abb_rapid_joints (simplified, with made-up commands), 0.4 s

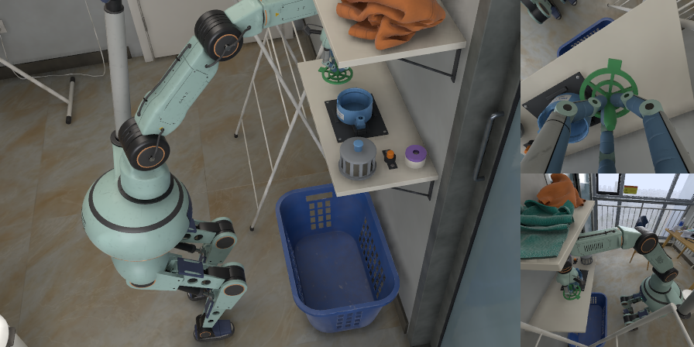R joints -14 28 57 -3 84 -13, 564 131 96, 1 0 -100, 89 46 1, 8, tips 0 -9 146, 12 6 146, -12 7 146. Torso joints 154. Base. Camera 134 -1226 1245, 8 66 -75, 97 -21 -9
MoveAbsJ [-13.8,28.1,56.8,-3.0,83.5,-13.2], v10, fine, tool0;
g_MoveTo 8.0;
Set_thumb [0.0,-8.7,145.6];
Set_index [11.9,6.5,145.8];
Set_middle [-12.0,6.5,145.8];
Set_torso [153.9];
Set_base [0.0,0.0,0.0];

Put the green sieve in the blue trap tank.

MoveAbsJ [-4.5,27.8,55.8,-0.9,84.3,-50.7], v300, fine, tool0;
g_MoveTo 10.9;
Set_thumb [0.0,10.5,133.7];
Set_index [-13.0,-7.3,128.1];
Set_middle [13.0,-7.6,127.5];
Set_base [0.0,0.1,0.0];
